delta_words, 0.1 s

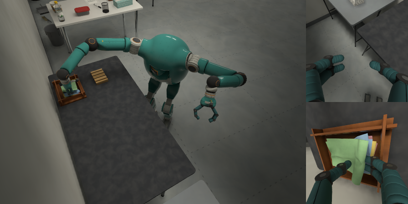R -579 1066 952, -19 93 31, 44 36 -82, 25, tips 0 -22 145, 12 20 146, -12 21 146. L 349 948 631, -11 82 -57, -98 0 19, 56, tips 0 37 134, 12 -36 136, -12 -36 136. Base. Camera 1136, 3 78 62, 100 -4 0

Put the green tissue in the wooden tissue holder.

R right 1 up 12 near 1 tipnear 3 tipright 2 open 30t500482500i500519500m500519500 L right 0t500501500i500500499m500500500 B500500500
